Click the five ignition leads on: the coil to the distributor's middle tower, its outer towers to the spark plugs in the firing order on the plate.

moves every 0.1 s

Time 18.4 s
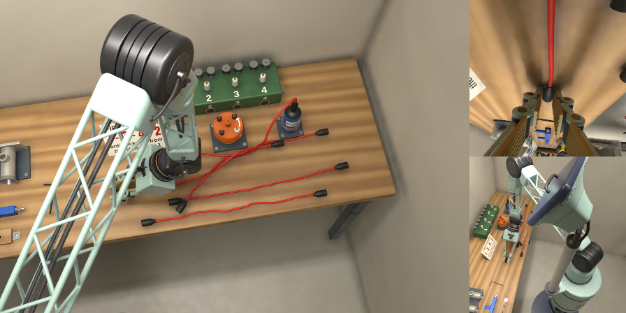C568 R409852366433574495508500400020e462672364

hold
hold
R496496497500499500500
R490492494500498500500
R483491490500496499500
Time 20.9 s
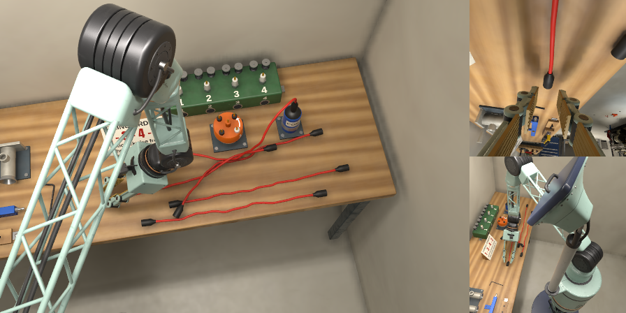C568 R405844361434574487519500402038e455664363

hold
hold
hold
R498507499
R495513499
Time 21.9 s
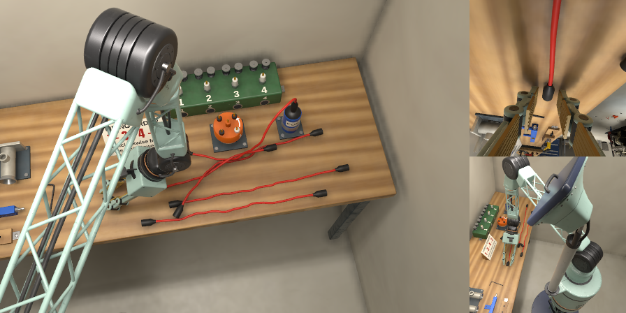C568 R402852361434574487520500402038e455671367

R500502499
hold
R500500500
R500500500500500500462
hold
hold
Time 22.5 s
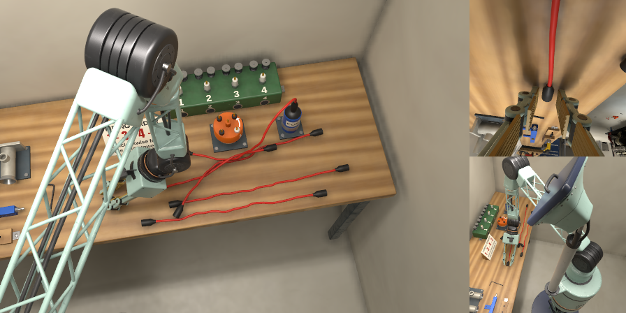C568 R402852361435574487519500402029e455671367

hold
hold
hold
hold
hold
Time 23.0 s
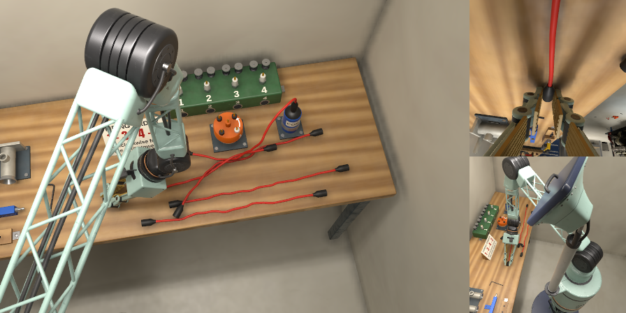C568 R402852361435574487519500402019e456671367

R495496501
R489492503
R481491504500501500500
R475492506
R470494507500501501500
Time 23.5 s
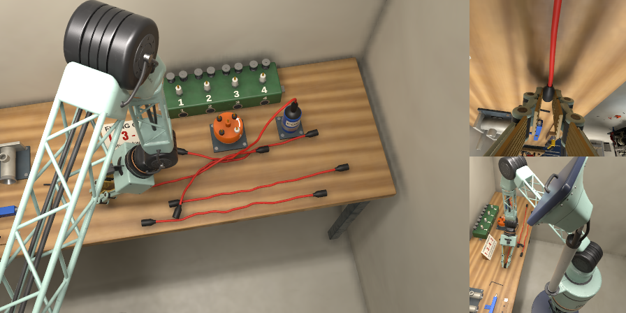C568 R393848363435575487519500402019e448667368

R467496507500502501500
R467499507
R469501507501502501500
R471503506
R474504505
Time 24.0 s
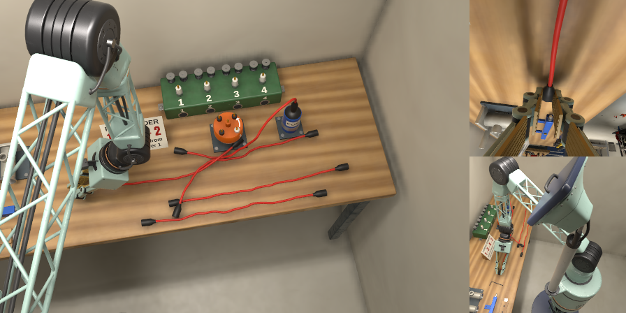C568 R376849366435575489517499401019e432667374

R479505505500502501500
R485504504
R492502502501501501500
hold
hold
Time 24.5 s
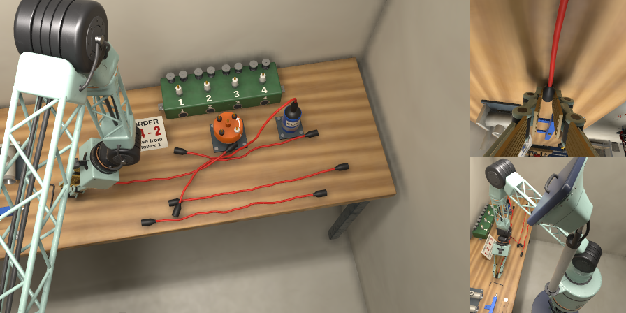C568 R371850368434574490515500401019e426669376

hold
hold
R500493494500498500500
R500487488500497500500
R497484478500495500500
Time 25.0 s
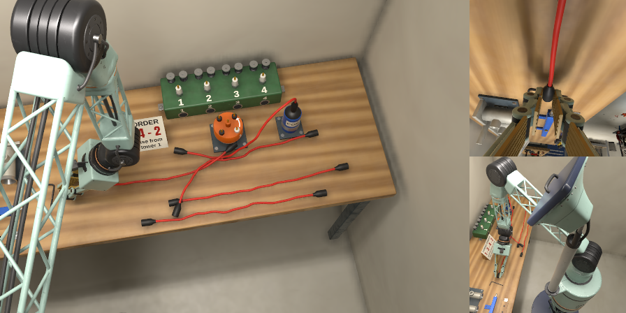C568 R371846364434575489518501402019e427666375

R493487470499493500500
R489492465499491500500
R486498463499490500500
R483506464498490500500
R482512465498491501500
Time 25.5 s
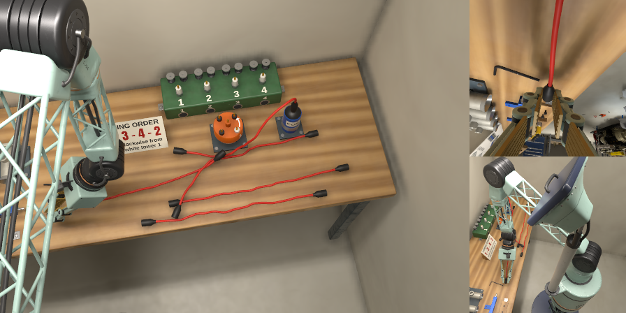C568 R364845345437575479533500405019e420664375

R484515472499493501500
R488515480500495500500
R493509489
hold
R501499499
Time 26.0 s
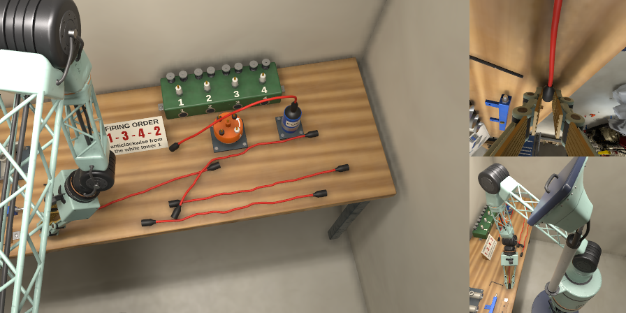C568 R359850338438575475538500408019e414671379

hold
hold
R500504500
R500508500500500500518
hold
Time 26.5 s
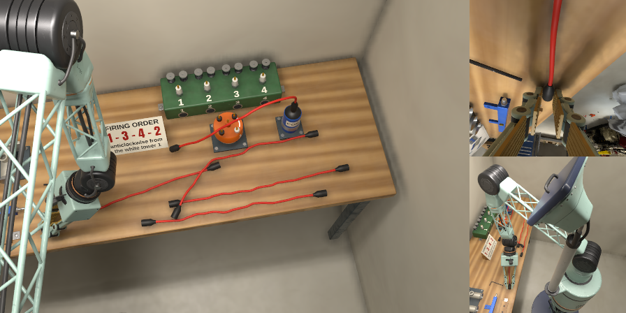C568 R359852338438574474538500408027e414673380

hold
R500500501
hold
R500500500
hold
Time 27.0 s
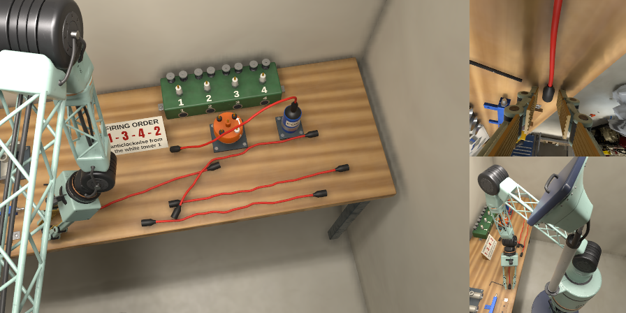C568 R359852338438574475538500408037e414673380

hold
hold
R501495501
R503489502
R505483502
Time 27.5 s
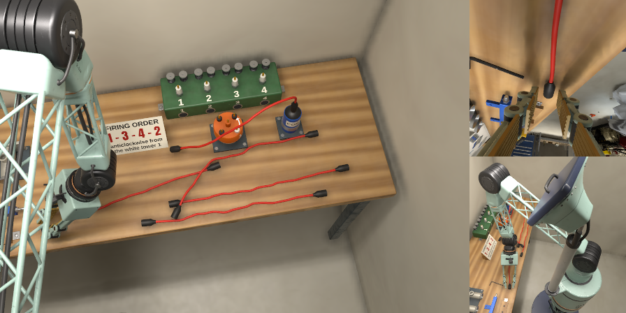C568 R360849339438575475538500408037e415670379

R508482503
R519484510504499499500
R531488518509497498500
R542488525513495497500
R549488530516494495500
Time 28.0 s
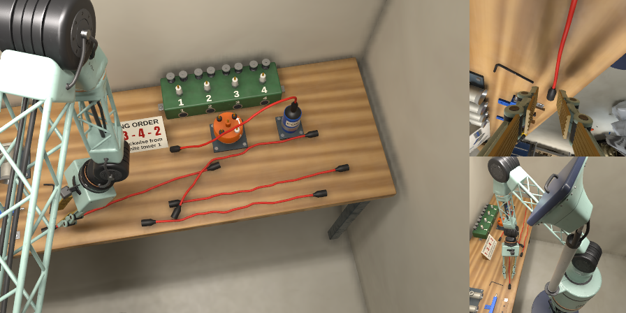C568 R376841348442580484543513411037e425657370

R552489533517494494500
R553491534517494493500
R554494536516493493500
R554497537516493493500
R555499538515493494500
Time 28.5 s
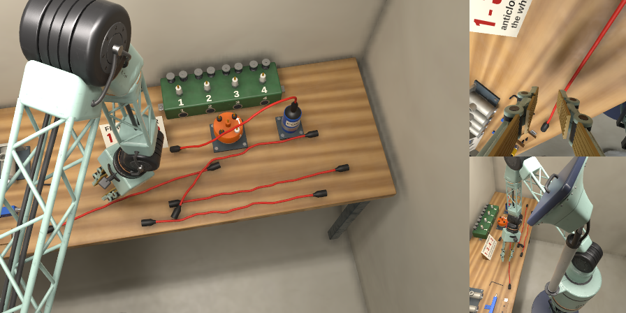C568 R405837366451587502556533424037e442646357

R554501538515493494500
R554502538515493494500
R553503538515493494500
R553503539516493494500
R551503538515493494500
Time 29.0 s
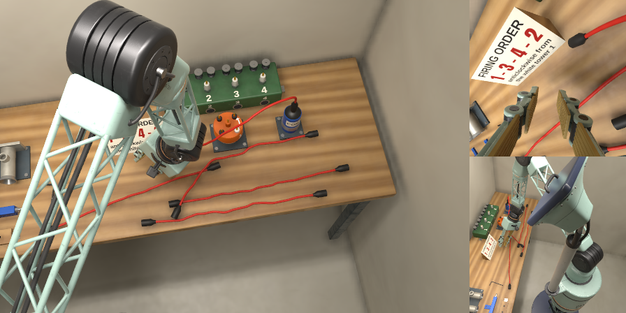C568 R434838386457588519569546444037e458647351

R546503534513494494500
R539503530512495495500
R531503524510497495500
R523502518507499496500
R512500511
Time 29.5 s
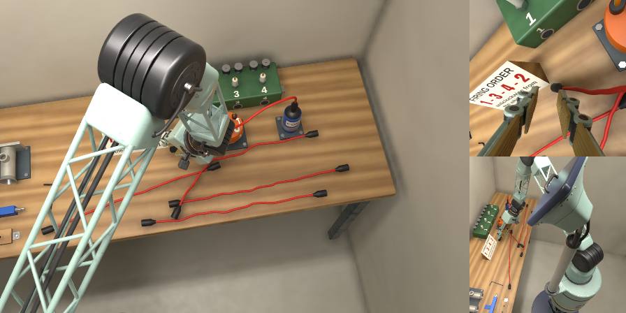C568 R452839398461587529576549457037e468652348

hold
hold
hold
hold
hold
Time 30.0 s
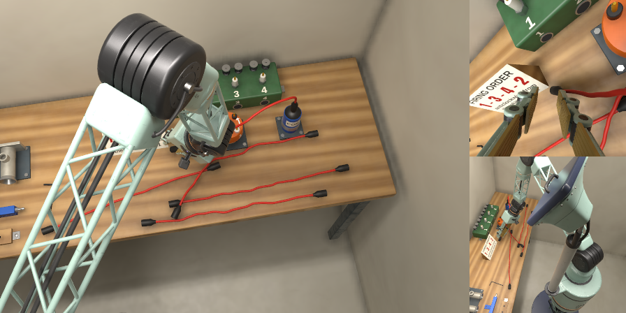C568 R452839399462587530576548457037e468652348

R500498501501496498500
R500495501502491497500
R500493502503486496500
R501494503503482495500
R500495503503478494500
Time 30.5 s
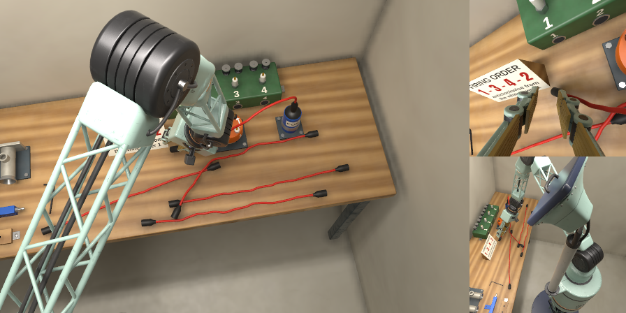C568 R452837400461589525587544479037e466649348

R500495503503476494500
R500494503504475494500
R500494504503475495500
R500495504503475495500
R500495504502475496500
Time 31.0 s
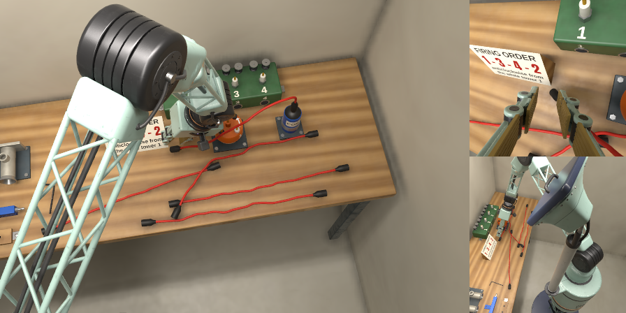C568 R452834402461591512590535525037e462648350

R500495503501474496500
R500496504501474496500
R499497504500475496500
R500498504499475496500
R499500504498475497500
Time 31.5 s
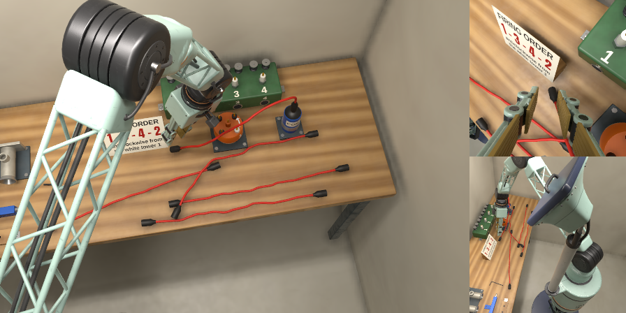C568 R452831404466594494569529566037e455650354

R498503503497477497500
R498506502497480497500
R497510502497483497500
R498516501497488498500
R497518499497493499500
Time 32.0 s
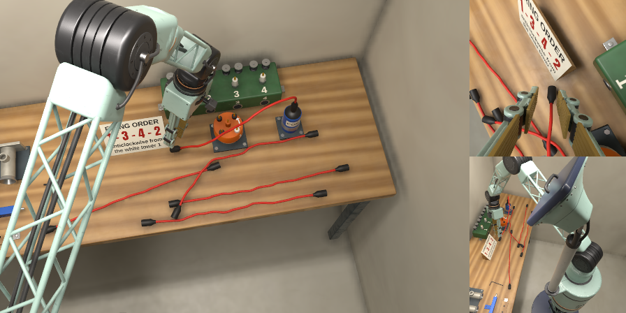C568 R451837405473594479546532583037e449658362

R498511499498497499500
R499504499
hold
hold
R499509500501500500500
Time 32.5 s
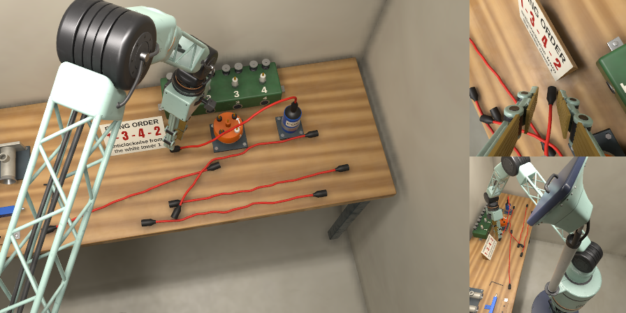C568 R451839405474594478545532583037e448660364

R498518499502499500500
R497521498
R497518498
R498514498
R499511499
